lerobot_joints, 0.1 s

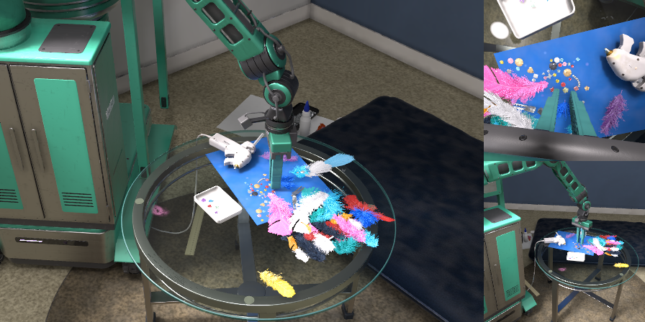R joints -78 74 4 72 5 34 -22, 371 638 20, 0 0 -100, -99 -16 0, 21. Camera 1596 608 1048, -78 -4 -62, -6 100 2
{"j1.pos": -78.1, "j2.pos": 74.0, "j3.pos": 4.2, "j4.pos": 72.2, "j5.pos": 5.0, "j6.pos": 33.7, "j7.pos": -22.4, "grip.pos": 16}

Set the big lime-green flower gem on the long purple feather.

{"j1.pos": -78.1, "j2.pos": 74.2, "j3.pos": 4.2, "j4.pos": 71.9, "j5.pos": 5.0, "j6.pos": 33.7, "j7.pos": -22.4, "grip.pos": 12}
